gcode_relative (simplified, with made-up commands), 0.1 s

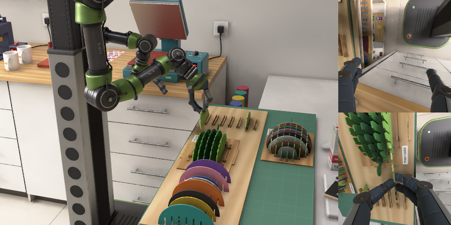R 391 63 132, 20 0 -98, -98 0 -20, 0, tips 0 -7 145, 12 7 147, -12 7 146. L 109 222 111, 31 0 -95, -95 0 -31, 126, tips 0 75 145, 12 -74 147, -12 -74 147. Base. Camera 768 -1591 859, -27 87 -40, 96 29 -2

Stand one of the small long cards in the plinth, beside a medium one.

T1 G91 G1 X-4.2 Y-23.3 Z1.0 A0.0 B-1.6 C0.0 S0.0
T2 G91 G1 X-0.1 Y-0.3 Z0.1
